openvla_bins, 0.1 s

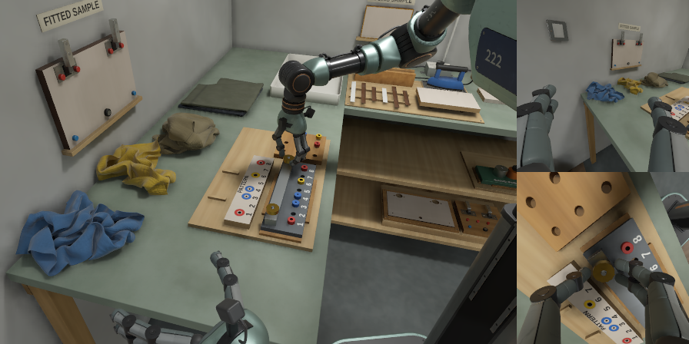R 87 -46 1007, -2 80 60, 68 45 -58, 34, tips 0 -26 146, 12 25 146, -12 25 146. L -110 156 463, -72 -38 59, 70 -37 61, 126, tips 0 75 145, 12 -74 147, -12 -74 147. Base. Camera 635, 3 -80 -60

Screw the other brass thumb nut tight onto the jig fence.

128 129 128 130 96 103 67 128 128 128 128 128 128 128 128 128 128 128 128 128 128 128 255 128 128 128 128 128 128 128 128 128 128 128 128
